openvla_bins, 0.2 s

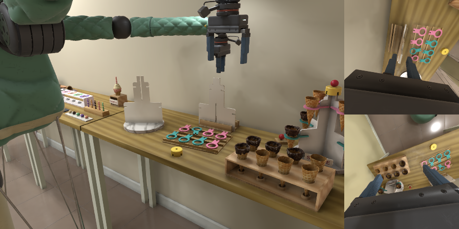R 164 -171 798, 4 94 33, -67 -22 71, 110. L 238 -220 1300, 5 94 34, -62 29 -73, 26. Base. Camera 555, -4 -94 -33

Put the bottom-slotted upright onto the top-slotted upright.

128 128 128 128 128 128 255 128 133 130 128 128 128 61 128 128 128
